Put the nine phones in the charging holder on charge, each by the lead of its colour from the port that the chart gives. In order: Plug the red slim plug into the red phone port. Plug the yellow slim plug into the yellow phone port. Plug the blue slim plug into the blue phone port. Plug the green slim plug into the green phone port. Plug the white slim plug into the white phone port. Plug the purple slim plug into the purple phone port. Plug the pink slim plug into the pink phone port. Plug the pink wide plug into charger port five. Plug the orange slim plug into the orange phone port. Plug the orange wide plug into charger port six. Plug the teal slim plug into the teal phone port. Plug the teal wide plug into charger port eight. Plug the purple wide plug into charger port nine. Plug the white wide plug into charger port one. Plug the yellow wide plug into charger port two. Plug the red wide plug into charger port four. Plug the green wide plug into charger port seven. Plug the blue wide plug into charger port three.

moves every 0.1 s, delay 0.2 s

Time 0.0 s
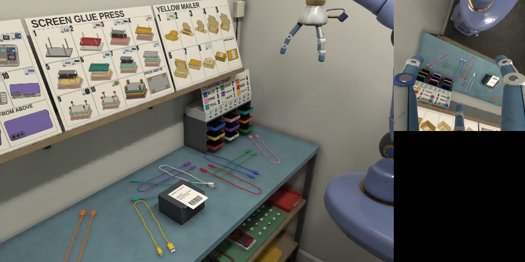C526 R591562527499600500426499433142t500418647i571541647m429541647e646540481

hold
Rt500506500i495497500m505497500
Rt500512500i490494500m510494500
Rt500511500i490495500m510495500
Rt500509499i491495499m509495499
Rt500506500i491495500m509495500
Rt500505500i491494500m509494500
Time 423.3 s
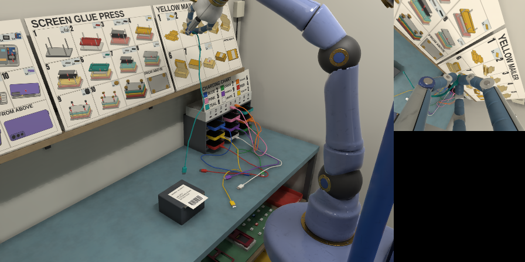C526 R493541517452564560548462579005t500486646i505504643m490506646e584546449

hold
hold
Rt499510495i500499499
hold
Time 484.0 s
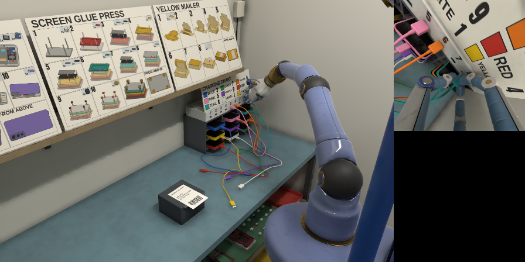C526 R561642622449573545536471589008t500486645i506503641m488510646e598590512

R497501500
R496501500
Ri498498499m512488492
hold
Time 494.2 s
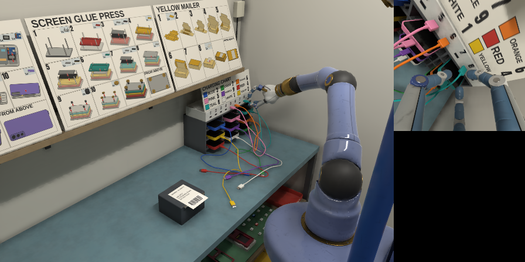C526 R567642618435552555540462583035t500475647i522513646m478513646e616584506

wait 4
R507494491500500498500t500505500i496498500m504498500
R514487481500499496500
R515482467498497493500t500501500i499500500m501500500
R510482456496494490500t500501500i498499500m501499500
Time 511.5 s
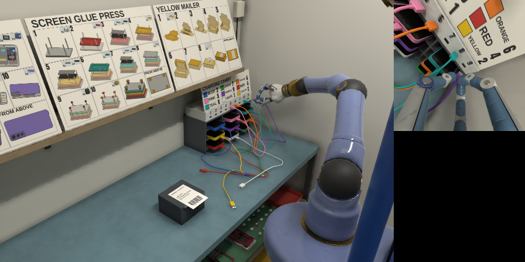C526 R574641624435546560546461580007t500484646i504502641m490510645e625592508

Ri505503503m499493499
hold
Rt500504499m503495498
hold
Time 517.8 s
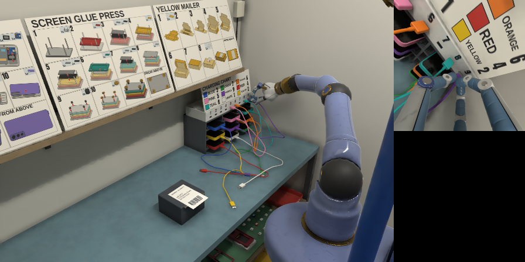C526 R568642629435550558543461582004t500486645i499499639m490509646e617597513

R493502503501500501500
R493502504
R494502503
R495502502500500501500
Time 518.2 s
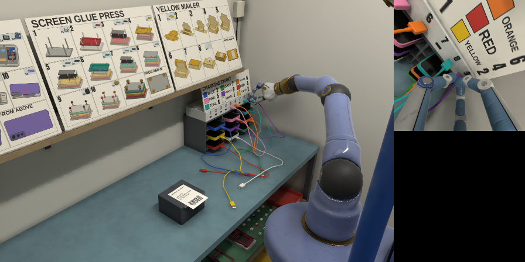C526 R567642630435548559543460581004t500486645i499499638m490509646e617598513

Rt499518490i495498497m518480484
hold
hold
Rt499518490i496498497
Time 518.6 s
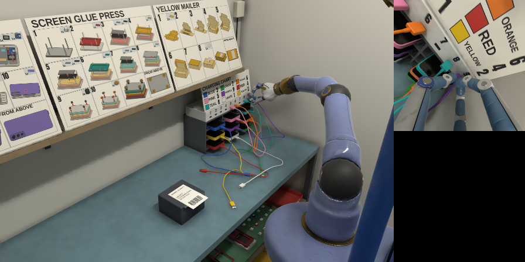C526 R567642630435548559544460581004t500486645i499499638m490509646e617598513

hold
Rt499518490i497499498
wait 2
R495502503t499521488i494497497m523477479
R494502503t499522487i493497496m524477478
R494502504t499522487
Rt499522487i494497496
hold
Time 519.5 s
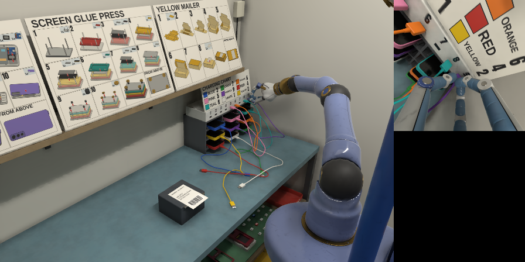C526 R567642630435548559544460581003t500486645i498499638m492509645e616598513

Rt499522487i496498497m522476478
Rt499522487
Rt499522487i496498498
R494502503t499522487m521476479
Rt499522488
Rt499522488i497499499
Rt499522487m521475478
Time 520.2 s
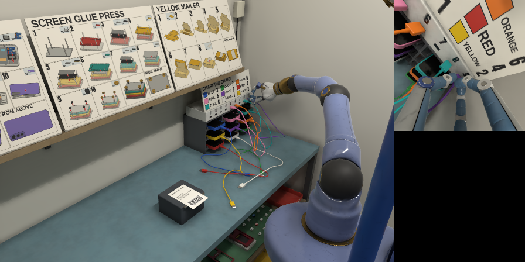C526 R567642630435548559544460581003t500486645i498499638m492509645e616598513

Rt499522487
Rt499522487i498499499
Rt499522487m521475479
Rt499520489i501501502m518476482
R498501501t499514493i508505506m511480488
R502500498t499510495i511507507m508484492
R504499496500500500500t499507498i504503503m505489496
R506499494t500505498i502501500m502491497
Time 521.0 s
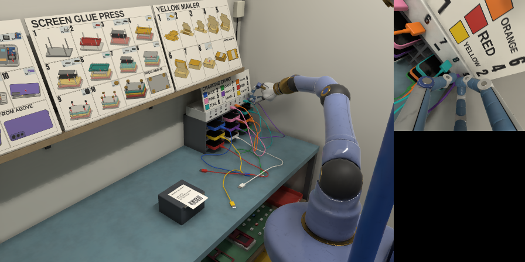C526 R567642629435548559544460581007t500486645i506503643m492510645e617597513

R509499492499499499500t500504499i502501500m501492498
R511499491t500502499i502501501m501496499
R509500491499500499500t500499501i500500501m501500500
R506500493499500499500t500494502i505503502m496506502
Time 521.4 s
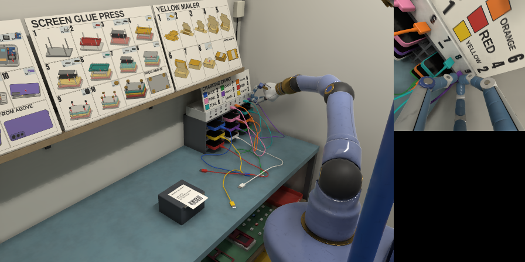C526 R571641627435549558543460581003t500489645i507504643m492505644e620595511

R505499495499500499500t500489501i511506502m489506502
R504499497t500489500i513508502m487505501
hold
Ri506503501
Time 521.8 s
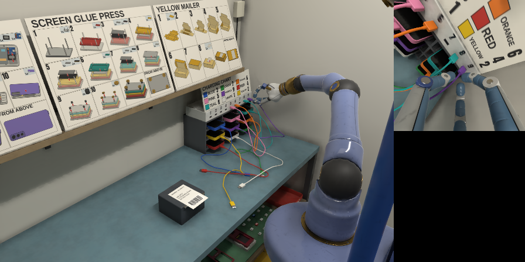C526 R573641624436550558543461581024t500478646i516509645m484511646e622592509

hold
hold
Ri501501500
hold
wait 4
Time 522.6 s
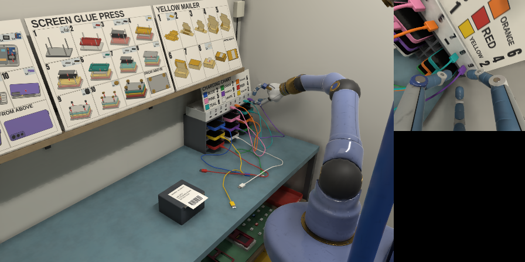C526 R573641624436550558543461582034t500475646i522513646m479513646e622592509

R497500502499499499500t500504500i496498500m503498500
R495501505499498499500
R493501507499498500500i496498500m503498500
R494501507499499499500t500504500i496498500m503498500
R496500504i496498500m503498500
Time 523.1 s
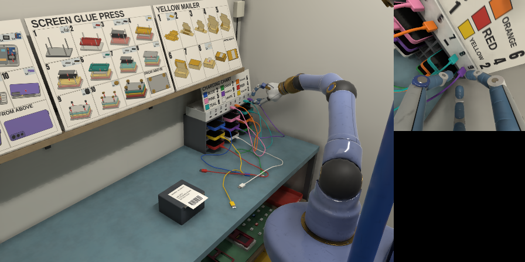C526 R571642626434551555540462583027t500479646i518511646m481511646e619595511

R498500501500500500500t500504500i496498500m503498500
Rt500499500i499499500m500499500
Rt500503499i495497498m505497498
Rt500501500i499499500m501499500
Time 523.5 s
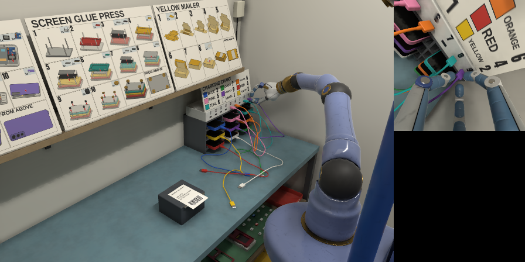C526 R570642627435552555540462584020t500482646i515509646m484509646e617596512

Rt500503501i497498501m503498501
Rt500503501i498498501m502499501
Rt500504500i497498500m503498500
Rt500502499i497498499
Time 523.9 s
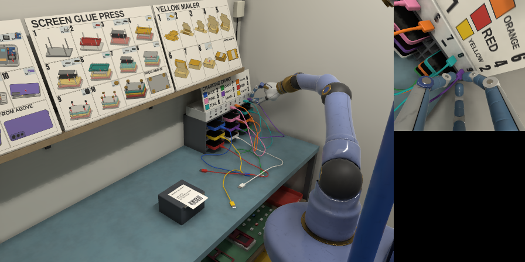C526 R570642627435552555540462584013t500485647i512507647m487508647e617596512

Rt500505498i493496497m507496497
Rt500499500i499500500m501500500
Rt500503499i496498498m504498498
Rt500500501i503502501m499501501
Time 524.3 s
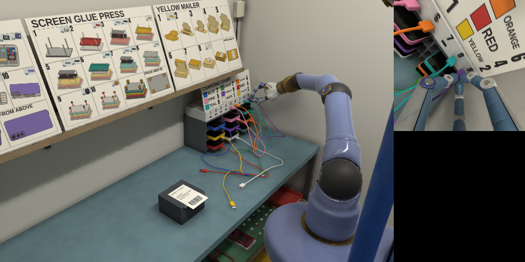C526 R570642627435552555540462584004t500488646i507504645m491505645e617596512

R500499500t500501500i498499499m502499499
R499499501t500504498i493496497m506497497
R498500502t500499501i502501501m499501501
R498500502
R497500502
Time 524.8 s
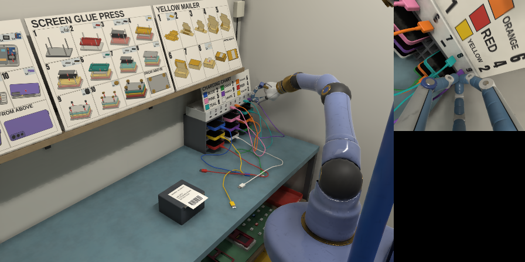C526 R570642628435552555540462584001t500490645i506503645m493504645e617597512

R496500503m497502502
R496501503m497503503
R495502503
R494502504m497505503
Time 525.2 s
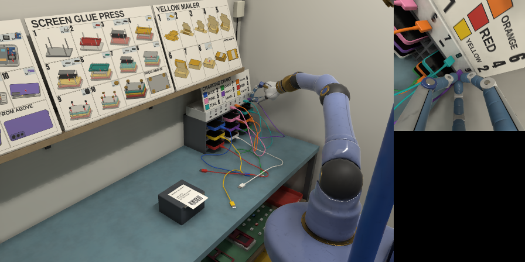C526 R570641628435552555540462583005t500488647i509505646m492503645e616597513

Rt500501500m497506504
hold
Rm496507504
Rt500502499m496508504
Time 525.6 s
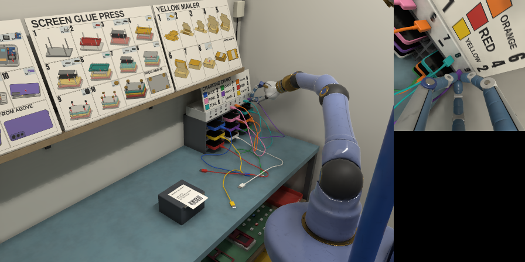C526 R570641628435553555540462583005t500488647i509505646m491502645e615598513

Rm496509504
R493503503
Rm496510504
Rm496511505
hold
